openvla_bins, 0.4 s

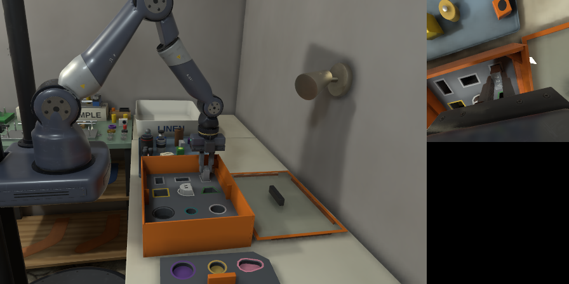R -26 91 1058, -7 93 35, 97 -1 23, 19. Base. Camera 533, 7 -93 -36

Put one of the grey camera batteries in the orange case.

127 135 131 128 128 128 21 128 128 128
